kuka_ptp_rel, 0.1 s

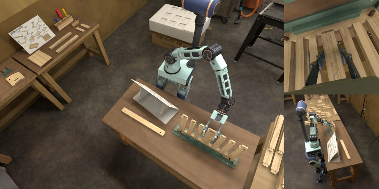R joints -79 50 -12 94 -70 46 131, 434 493 172, 81 -3 -58, 4 100 0, 55. Torso joints 364. Base. Camera 956 412 1353, -42 -37 -83, -53 84 -11

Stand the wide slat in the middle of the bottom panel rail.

PTP_REL {A1 -0.03, A2 0.47, A3 -0.06, A4 -0.15, A5 -0.13, A6 -0.15, A7 0.35}
GRIP(45.4)
